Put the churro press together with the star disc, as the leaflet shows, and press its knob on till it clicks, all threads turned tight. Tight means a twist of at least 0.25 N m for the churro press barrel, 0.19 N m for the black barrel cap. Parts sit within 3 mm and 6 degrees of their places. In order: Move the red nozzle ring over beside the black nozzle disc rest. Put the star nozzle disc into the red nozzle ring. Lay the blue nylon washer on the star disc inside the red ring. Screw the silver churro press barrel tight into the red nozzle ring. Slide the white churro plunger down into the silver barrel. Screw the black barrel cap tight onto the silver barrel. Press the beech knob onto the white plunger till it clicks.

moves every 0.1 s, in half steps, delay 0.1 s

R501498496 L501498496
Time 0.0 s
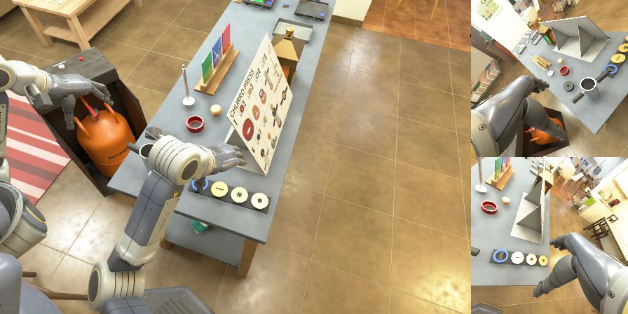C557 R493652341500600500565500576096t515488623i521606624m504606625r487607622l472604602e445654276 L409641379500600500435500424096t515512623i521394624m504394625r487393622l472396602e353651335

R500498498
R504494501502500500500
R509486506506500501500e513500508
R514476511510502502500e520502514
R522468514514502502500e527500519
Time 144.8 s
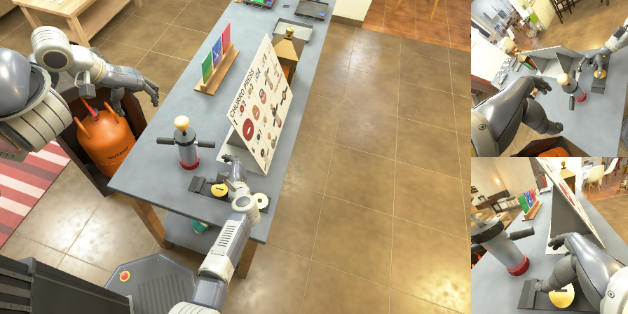C557 R492699370435563543553496585086t515496624i523597625m506597625r490540566l478539560e485653255 L439640385500600500412500452076t515499624i524407625m507408625r490460566l479460559e363643356

hold
hold
hold
hold
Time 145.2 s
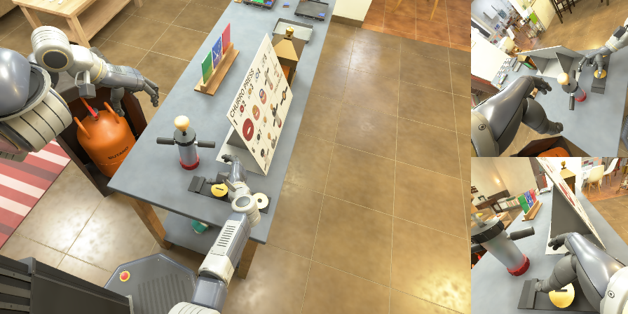C557 R492699370435563543553496585086t515496624i523597625m506597625r490540566l478539560e485653255 L439640385500600500413500452076t515499624i524407625m507408625r490460566l479460559e363643357

hold
hold
hold
hold
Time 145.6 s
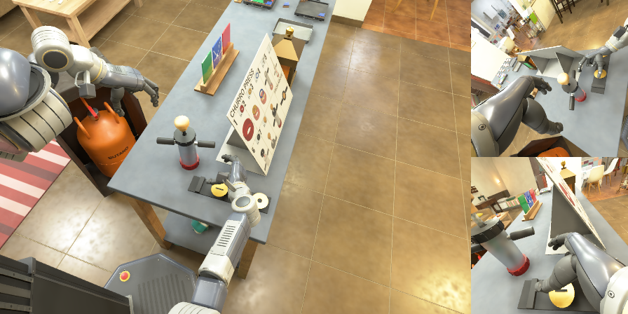C557 R492699370435563543553496585086t515496624i523597625m506597625r490540566l478539560e485653255 L439640385500600500413500452076t515499624i524407625m507408625r490460566l479460559e363643357

done
